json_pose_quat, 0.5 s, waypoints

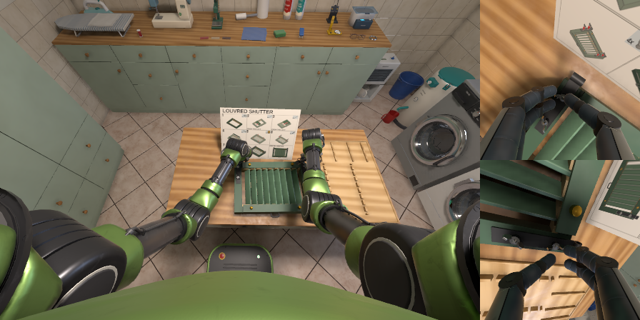R 587 -354 85, 27 -10 -96, 90 39 21, 11, tips 0 -15 145, 12 14 147, -12 13 146. L 580 24 85, 6 27 -96, 51 -84 -20, 11, tips 0 15 145, 12 -13 147, -12 -14 146. Base. Camera 101 0 965, 49 1 -87, 2 -100 0
{"right": {"position": [0.587, -0.354, 0.085], "rotation": [0.139, 0.550, 0.823, 0.034], "gripper": 0.011, "thumb": [0.000, -0.015, 0.145], "index": [0.012, 0.014, 0.147], "middle": [-0.012, 0.013, 0.146]}, "left": {"position": [0.580, 0.024, 0.085], "rotation": [0.124, -0.956, -0.255, -0.066], "gripper": 0.011, "thumb": [0.000, 0.015, 0.145], "index": [0.012, -0.013, 0.147], "middle": [-0.012, -0.014, 0.146]}, "base": [0.000, 0.000, 0.000]}

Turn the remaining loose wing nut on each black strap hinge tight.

{"right": {"position": [0.587, -0.353, 0.068], "rotation": [0.136, 0.485, 0.863, 0.043], "thumb": [0.000, -0.014, 0.145]}, "left": {"position": [0.580, 0.023, 0.069], "rotation": [0.127, -0.935, -0.327, -0.059]}}
